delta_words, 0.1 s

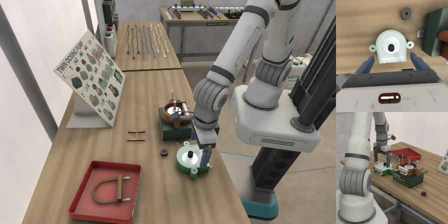R 117 504 409, -1 100 0, -15 -1 99, 104. Base. Camera 575, 2 64 77, 100 -3 0

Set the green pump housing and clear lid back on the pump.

R down 29 B500500500
